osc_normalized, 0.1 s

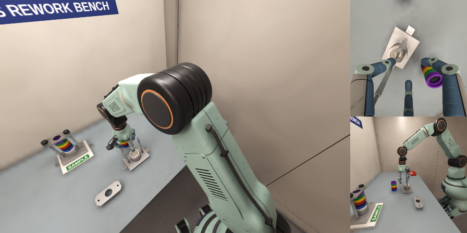R 474 236 953, 0 0 -100, 95 32 0, 63, tips 0 -40 147, 34 20 146, -35 20 146. Base. Camera 46 174 1515, 64 -31 -70, -43 -90 0

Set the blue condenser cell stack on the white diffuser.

[0.117, 0.035, 0.035, 0.000, 0.000, 0.000, 0.10, 0.000, 0.000, 0.000, 0.000, 0.000, 0.000, 0.000, 0.000, 0.000, 0.000, 0.000, 0.000]
